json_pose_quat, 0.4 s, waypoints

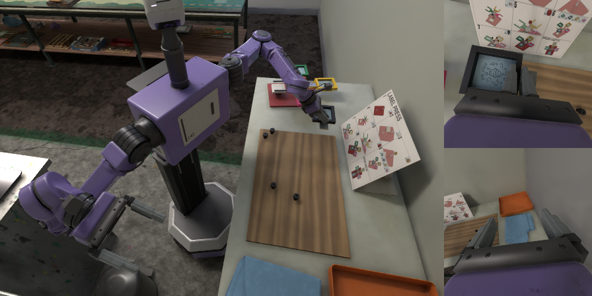R 400 -414 495, 87 34 -36, 37 -93 3, 94. L 436 446 196, 60 33 -73, 48 -87 1, 12. Base. Camera 645 -428 986, -45 45 -77, 76 65 -5
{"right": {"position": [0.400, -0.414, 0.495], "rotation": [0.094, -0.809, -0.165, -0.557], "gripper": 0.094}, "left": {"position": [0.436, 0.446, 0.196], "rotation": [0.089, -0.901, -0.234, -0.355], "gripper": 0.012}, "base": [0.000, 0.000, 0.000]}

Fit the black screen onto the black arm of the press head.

{"left": {"position": [0.353, 0.549, 0.199], "rotation": [0.177, -0.815, -0.449, -0.322], "gripper": 0.000}}
